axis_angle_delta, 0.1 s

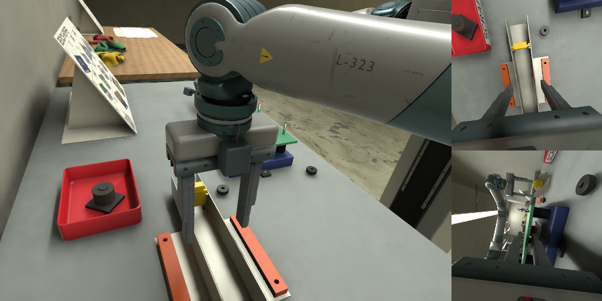R 570 -105 877, -23 97 0, 0 0 -100, 26. L 681 293 878, 0 0 -100, -97 -24 0, 76. Base. Camera 736 568 1175, -18 -84 -51, -98 17 7

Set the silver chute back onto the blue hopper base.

right position: 0.5 -2.3 -0.1; rotation: 0.91 0.42 -0.03 0.1
left position: 0.0 0.0 -1.5; rotation: 0.97 -0.24 0.08 0.1
base: 0.0 0.0 0.0
